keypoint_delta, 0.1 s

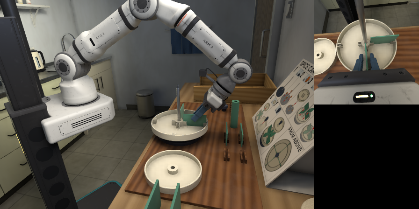R 119 333 673, -61 77 18, 28 0 96, 20. Base. Camera 428, -3 38 93, 100 8 0

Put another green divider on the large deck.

R501496499500500500500500500 B500500500
